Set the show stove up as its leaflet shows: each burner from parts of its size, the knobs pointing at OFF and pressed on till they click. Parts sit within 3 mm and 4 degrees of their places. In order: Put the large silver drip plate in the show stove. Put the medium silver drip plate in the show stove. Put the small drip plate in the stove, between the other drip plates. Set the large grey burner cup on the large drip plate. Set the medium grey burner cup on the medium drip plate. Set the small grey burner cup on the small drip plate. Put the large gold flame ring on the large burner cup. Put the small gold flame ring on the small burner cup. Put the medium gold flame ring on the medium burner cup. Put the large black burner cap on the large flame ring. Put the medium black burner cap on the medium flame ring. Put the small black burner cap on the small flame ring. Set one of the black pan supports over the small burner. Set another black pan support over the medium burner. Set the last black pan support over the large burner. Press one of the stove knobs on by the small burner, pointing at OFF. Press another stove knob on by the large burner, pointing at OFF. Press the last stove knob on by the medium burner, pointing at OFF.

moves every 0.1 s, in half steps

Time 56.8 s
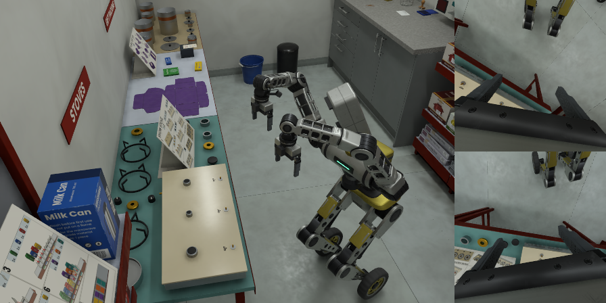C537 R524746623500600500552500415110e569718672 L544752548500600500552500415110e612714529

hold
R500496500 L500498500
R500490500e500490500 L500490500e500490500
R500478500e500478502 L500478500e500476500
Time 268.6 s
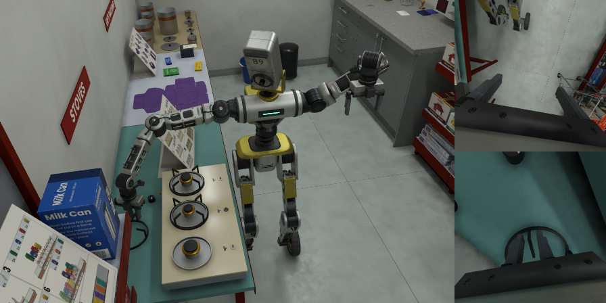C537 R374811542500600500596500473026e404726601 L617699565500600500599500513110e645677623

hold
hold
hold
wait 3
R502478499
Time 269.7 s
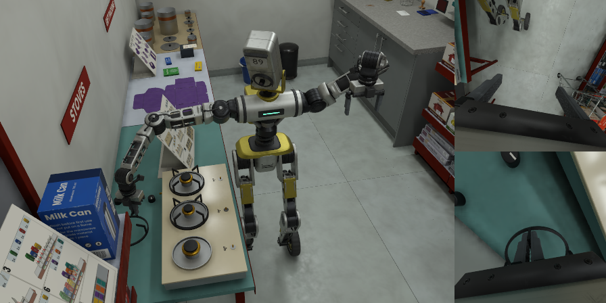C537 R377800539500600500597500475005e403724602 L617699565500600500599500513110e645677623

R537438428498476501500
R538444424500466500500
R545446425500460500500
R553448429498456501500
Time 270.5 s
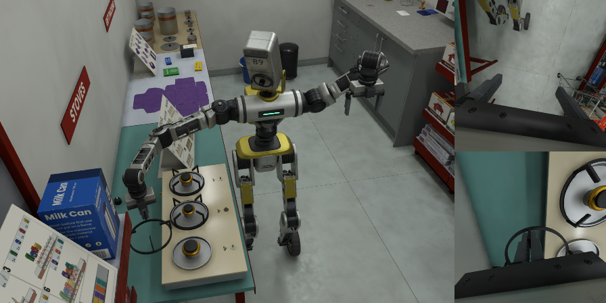C537 R400775508500600501592500538005e413728579 L617699565500600500599500513110e645677623

R581464449498444501500
R586474452499448498500
R587488453499452498500
R582512458497462499500
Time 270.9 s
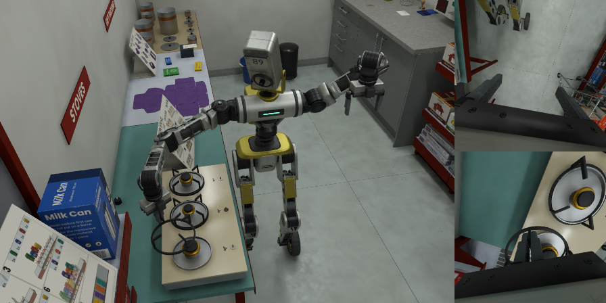C537 R418769498500600501570500572005e420728568 L617699565500600500599500513110e645677622

R572530466497474499500
R547538478499486498500
R525534487
R509524496
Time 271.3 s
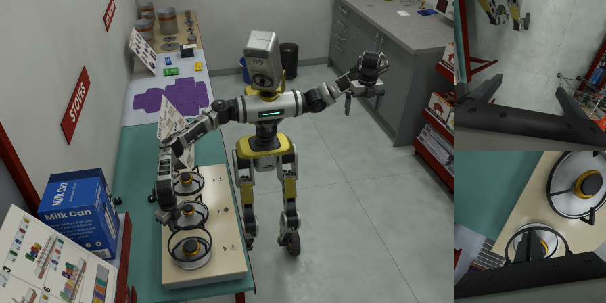C537 R430777492500600501560500580005e425731563 L617699565500600500599500513110e645677623

R504510498
hold
hold
hold
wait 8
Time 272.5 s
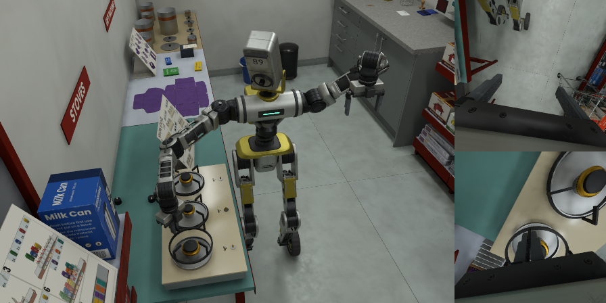C537 R430778492500600500560500580005e425732563 L617699565500600500599500513110e645677623

R501514502
R501530502
R498536501e497506503
R498534501
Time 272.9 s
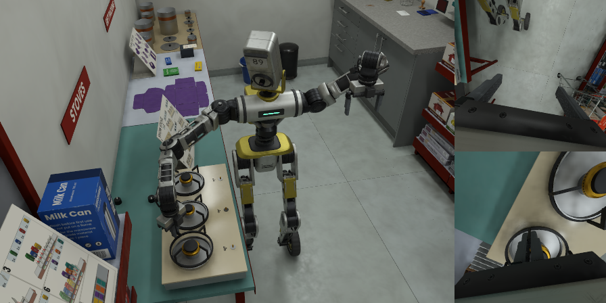C537 R430785492500600501560500580005e425733564 L617699565500600500599500513110e645677623

R500530500
R500526500
R500520500
R502514499
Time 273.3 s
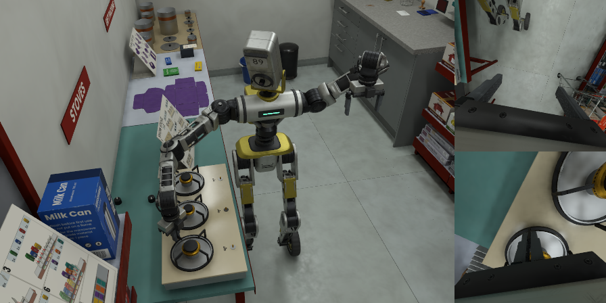C537 R430791492500600500560500580005e425735564 L617699565500600500599500513110e645677623

R502506499
hold
hold
R500502500500500500521
hold
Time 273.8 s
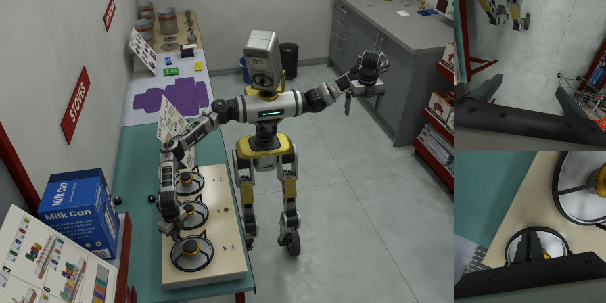C537 R430791492500600500560500580019e425736564 L617699565500600500599500513110e645677623

hold
hold
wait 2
R487482512500500500528
R473460524
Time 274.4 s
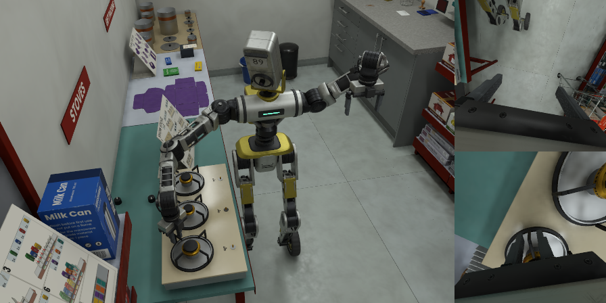C537 R429790493500600500560500580040e424735565 L617699565500600500599500513110e645677623

R458440539500496500500
R447432550500490500500
R442434559500486500500
R442444569502482499500
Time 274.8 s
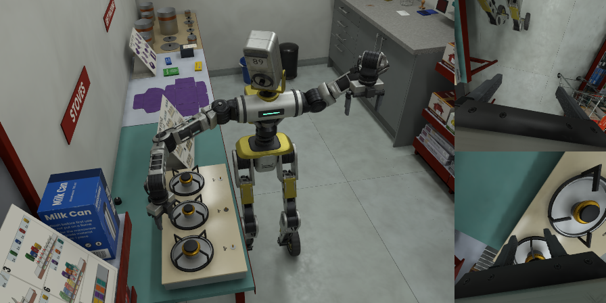C537 R418776504500600499555501583054e415730575 L617699565500600500599500513110e645677623

R445460581502478499500
R449476592500474500500
R456492598500472500500
R462504602500472500500
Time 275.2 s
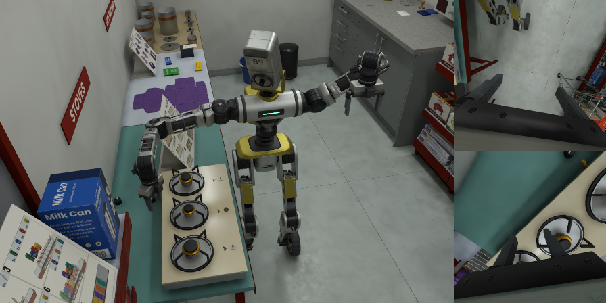C537 R407770523500600499538501592054e405724595 L617699565500600500599500513110e645677623

R467516602502470499500
R468522600502470499500e487460600
R465528599502470499500e497464597
R464534597500470500500
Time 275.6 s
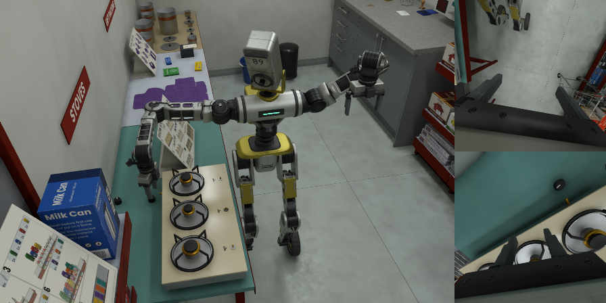C537 R399775545500600500516500599054e402716617 L617699565500600500599500513110e645677623

R463542593500470500500
R464550591502472499500
R463558584502476499500
R466568575500480500500
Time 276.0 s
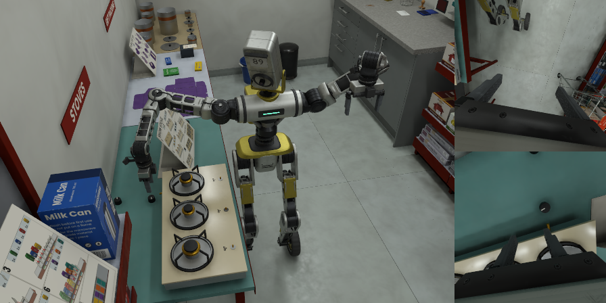C537 R392786565500600500495500600054e405709633 L617699565500600500599500513110e645677623

R470578564500484500500
R474580552500488500500e501508508
R481568534e497514499
R491550515
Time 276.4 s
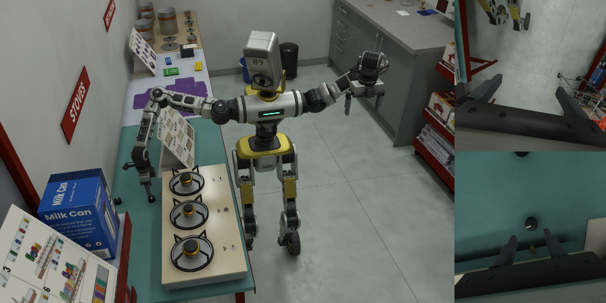C537 R386802577500600500486500599054e405710636 L617699565500600500599500513110e645677623

R496528506
R499512503
R500504500
hold
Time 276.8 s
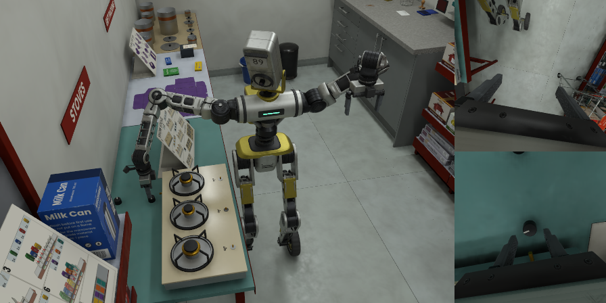C537 R386806577500600500486500599054e405711634 L617699565500600500599500513110e645677623

hold
hold
R500512500
R498526501
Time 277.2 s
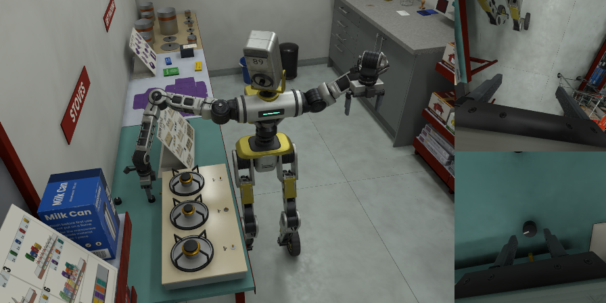C537 R386808577500600500486500599054e404711634 L617699565500600500599500513110e645677623

R498538501
R498542501
R498536501
R500526500
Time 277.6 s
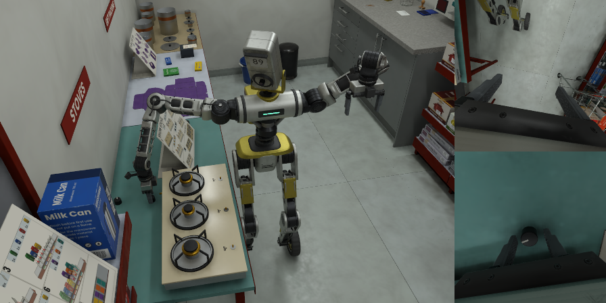C537 R385816578500600500486500599054e403713629 L617699565500600500599500513110e645677623

R500514500
hold
hold
hold
R500500500500500500460
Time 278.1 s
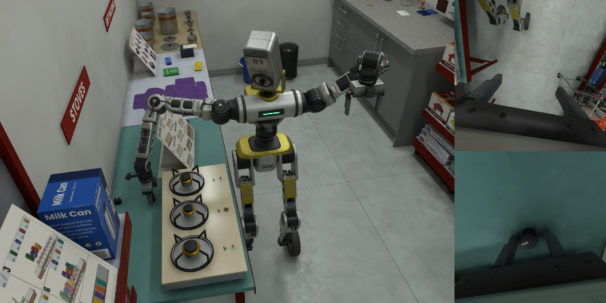C537 R385817578500600500486500599054e403714628 L617699565500600500599500513110e645677623

R500500500500500500460
R500500500500500500463
hold
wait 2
R501476497
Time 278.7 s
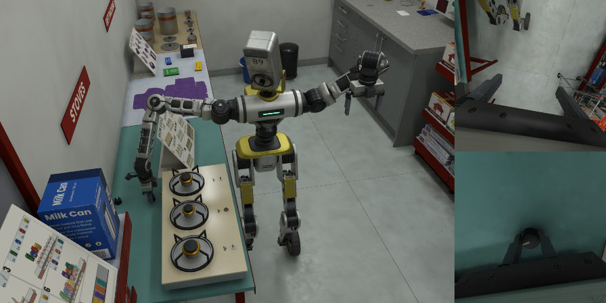C537 R385817578500600500486500599034e403714628 L617699565500600500599500513110e645677623

R502452490
R510440466
R518436439500504500500
R526440420500512500500
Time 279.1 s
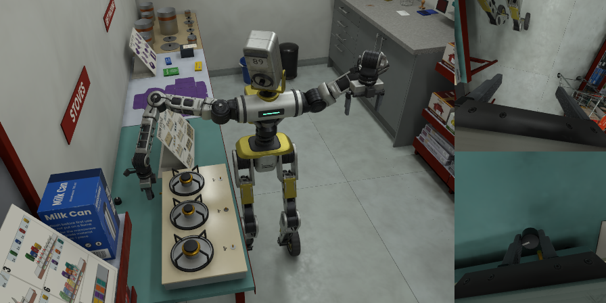C537 R387805570500600500488500599034e403712630 L617699565500600500599500513110e645677623

R531448412500522500500
R534456410500528500500
R539460410500534500500
R547458414500540500500
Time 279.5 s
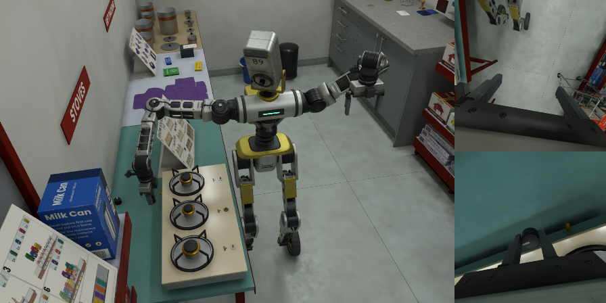C537 R395795551500600500508500600034e402716619 L617699565500600500599500513110e645677623

R556456421500544500500
R565454432500550500500
R573452442500556500500
R582452451499560498500
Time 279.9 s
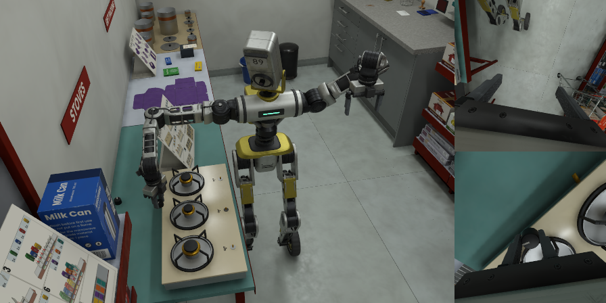C537 R409784535500600500544500590034e402721607 L617699565500600500599500513110e645677623

R587456464500564500500
R595464478500566500500
R602474490500568500500
R604482500499568498500
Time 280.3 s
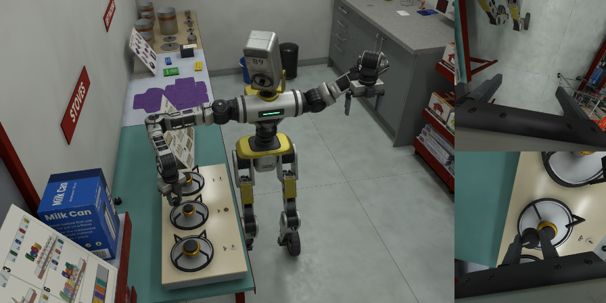C537 R429776530499600500581501558034e404724597 L617699565500600500599500513110e645677623

R605490509499564498500e511504463
R605494513501556497500e514502455
R605498513502550499500
R605506513500544500500
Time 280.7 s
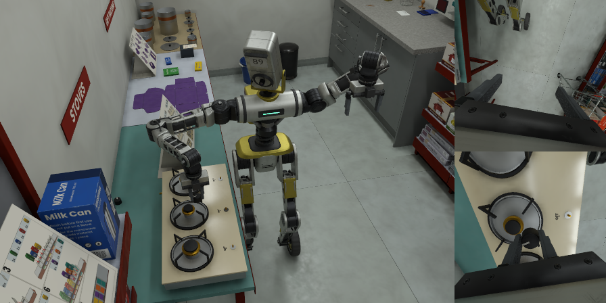C537 R452775532499600500598501519034e408725588 L617699565500600500599500513110e645677623

R603516514499536498500
R596532512499526498500
R584546511502518499500
R558548509
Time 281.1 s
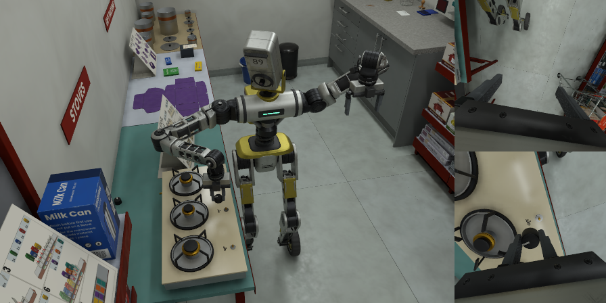C537 R473781535499600500600501498034e415730576 L617699565500600500599500513110e645677623

R532538504499502498500
R513524501
R504512500
hold
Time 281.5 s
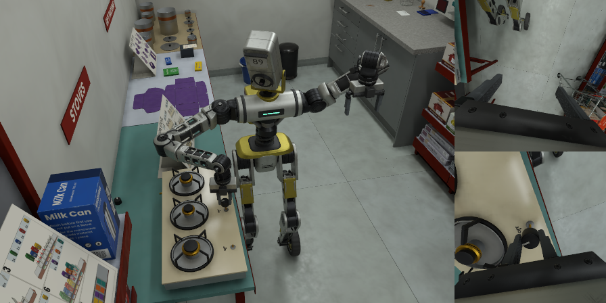C537 R478787535500600500600500497034e417733574 L617699565500600500599500513110e645677623

R500500500
hold
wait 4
R500510506500502500500
R502522510500504500500
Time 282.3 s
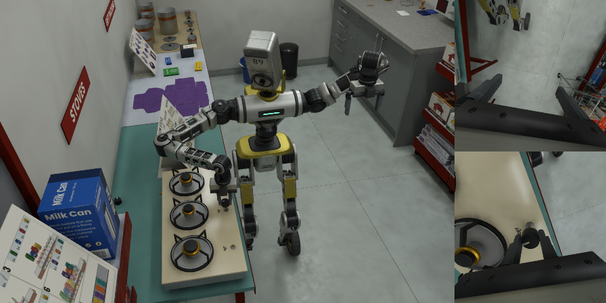C537 R478788536500600500600500496034e417733574 L617699565500600500599500513110e645677623

R502528510500504500500
R501528508
R500524504
R501522502
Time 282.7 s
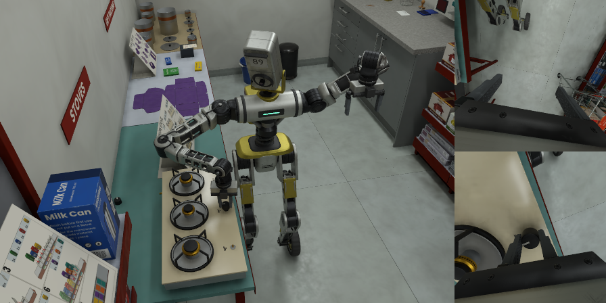C537 R478794538500600500600500495034e416735574 L617699565500600500599500513110e645677623

R500516500
R501512502
hold
R501504502
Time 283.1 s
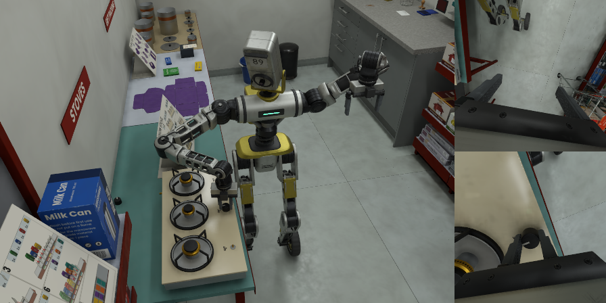C537 R478796537500600500600500495034e417736575 L617699565500600500599500513110e645677623

hold
hold
R500506500
R501512502
R501518502
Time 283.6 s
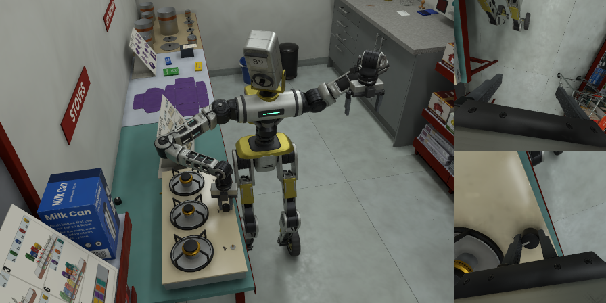C537 R478797537500600499600500495034e417736574 L617699565500600500599500513110e645677623

R501522502
R501522502
hold
R501514502
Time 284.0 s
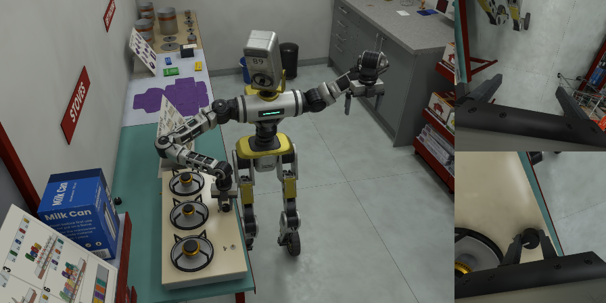C537 R478797537500600499600500494034e417736575 L617699565500600500599500513110e645677623

R501508502
R501502502
R501500502
R501498502
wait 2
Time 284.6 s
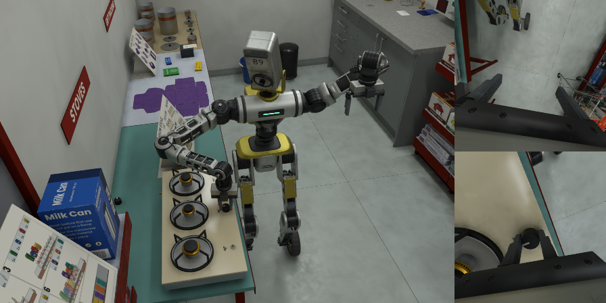C537 R478797537500600500600500494034e417736575 L617699565500600500599500513110e645677623

R501498502500500500518
hold
hold
hold
hold
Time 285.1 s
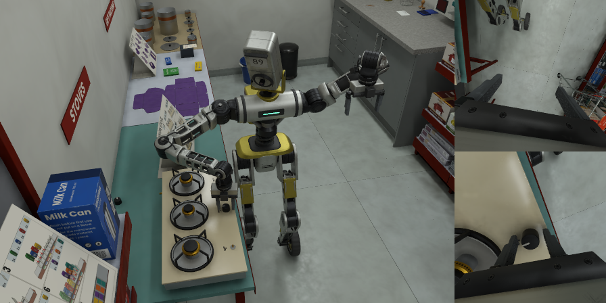C537 R478797538500600500600500494052e417736575 L617699565500600500599500513110e645677623

hold
R498476501e497484499
R492452501500500500503
R469434508
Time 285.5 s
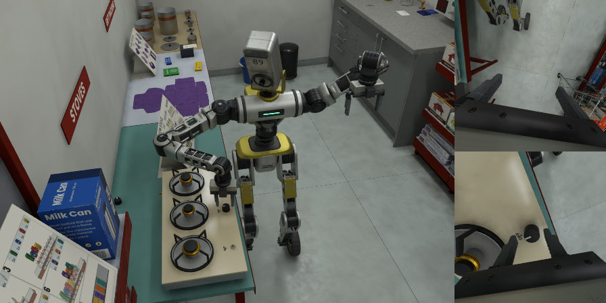C537 R478792538500600499600500494054e416733575 L617699565500600500599500513110e645677622

R445428518500502500500
R426436524498510501500
R412450528498518501500
R404466529496524502500
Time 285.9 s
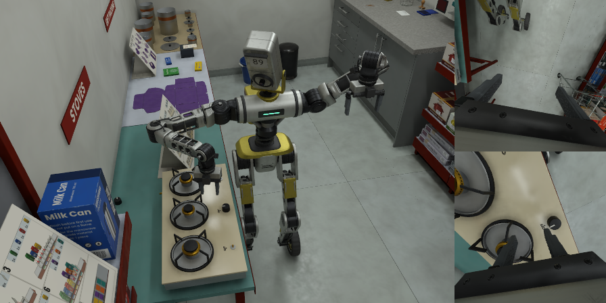C537 R460777543500600498599500484055e407726590 L617699565500600500599500513110e645677622

R400480530496526502500
R398488531496530502500
R398494531494532502500
R400500530493534503500
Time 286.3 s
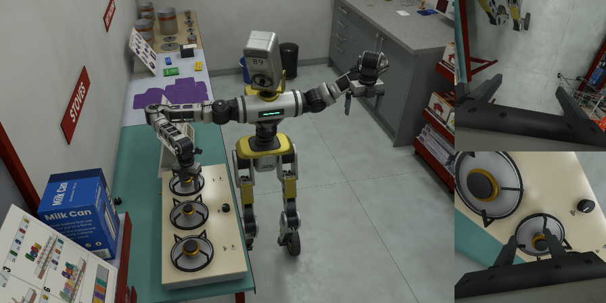C537 R437775550498600494593500462055e402719613 L617699565500600500599500513110e645677622

R402502530493536503500
R405506531493536505500e508482577
R408508529495536504500e510490561
R411510526495536504500e511488552
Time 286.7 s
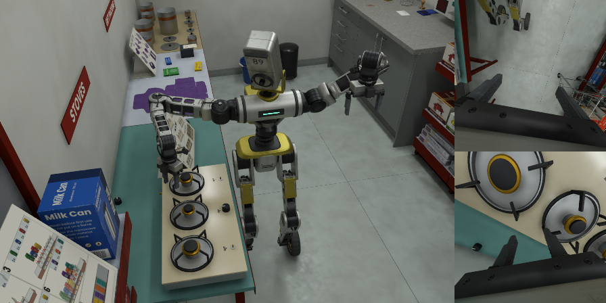C537 R417776557493599490579500438055e403714630 L617699565500600500599500513110e645677623

R411512526494536507500e511490543
R412514528494538507500
R410514528496538506500
R407516527496536506500
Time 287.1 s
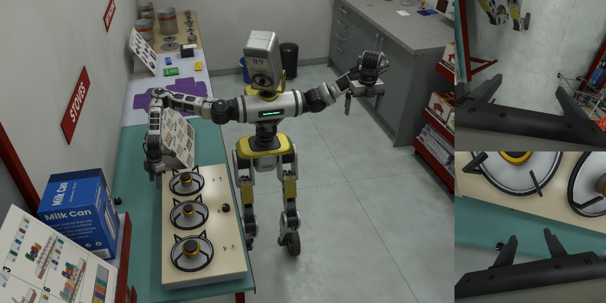C537 R397779563486598490558500419055e406712639 L617699565500600500599500513110e645677623

R405518526496536506500
R401522528497536508500e502506510
R399524529497534508500
R399526527497532508500
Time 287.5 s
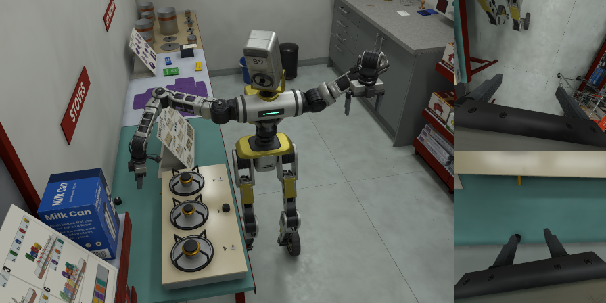C537 R375784569479597492534500406055e406713641 L617699565500600500599500513110e646677623

R400530526499530507500
R401538523498526505500
R405546522500522504500
R416556517500516504500
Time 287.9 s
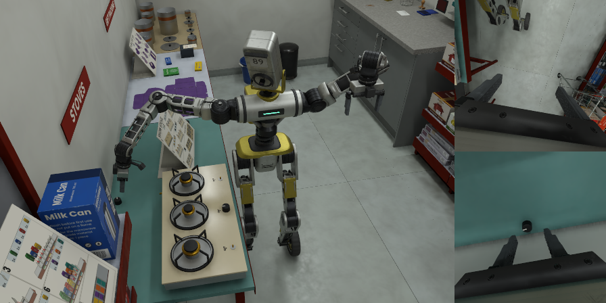C537 R354793574474596496516500401055e404715635 L617699565500600500599500513110e646677623

R429564512500510504500
R451558507
R475544502
R491526499500500500500
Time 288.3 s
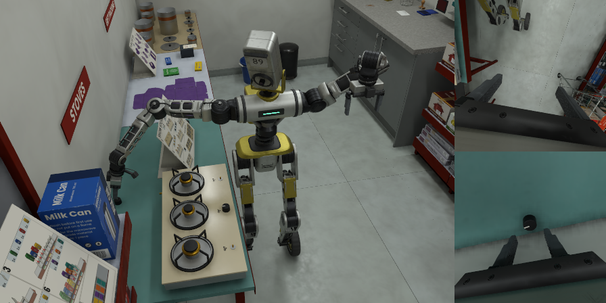C537 R344804576473596497513500401055e402719626 L617699565500600500599500513110e646677623

R497512499
R499504498
hold
hold
R501514497500500500491
